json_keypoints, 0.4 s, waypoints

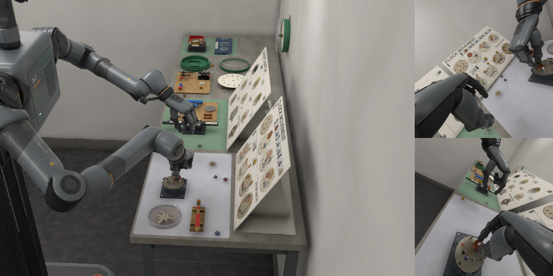R 530 16 61, -6 4 -100, 36 93 2, 0, tips 16 37 124, 24 57 125, 6 45 63, -14 42 56. L 543 220 113, 22 -10 -97, -88 40 -24, 22, tips 16 -20 124, 26 -72 125, 6 -44 75, -13 -41 66. Base. Camera 684 -1330 1092, -3 84 -55, 100 5 1
{"right": {"points": [536.5, 11.8, 180.9, 526.0, 7.1, 61.0, 533.1, 25.8, 61.3], "thumb": [15.8, 37.3, 123.6], "index": [24.4, 57.2, 125.1], "middle": [5.6, 45.3, 63.5], "ring": [-13.5, 42.4, 56.2]}, "left": {"points": [516.0, 231.5, 229.2, 524.0, 228.1, 107.7, 561.1, 211.2, 117.9], "thumb": [16.3, -19.6, 123.7], "index": [25.8, -72.4, 125.0], "middle": [5.6, -43.8, 74.9], "ring": [-13.2, -40.7, 66.2]}, "base": [0.0, 0.0, 0.000]}

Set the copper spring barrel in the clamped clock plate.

{"right": {"points": [536.6, 11.5, 175.2, 526.1, 6.8, 55.4, 533.2, 25.5, 55.7], "thumb": [18.2, 44.4, 121.2], "index": [24.4, 49.8, 122.5], "middle": [5.6, 45.4, 63.5], "ring": [-13.4, 42.4, 56.2]}, "left": {"points": [515.9, 230.9, 229.4, 523.6, 227.6, 107.8, 561.3, 210.4, 118.1], "thumb": [16.4, -19.1, 123.7], "index": [25.5, -71.9, 124.7], "middle": [5.6, -44.0, 73.6], "ring": [-13.4, -40.6, 65.6]}, "base": [0.1, 0.0, 0.000]}
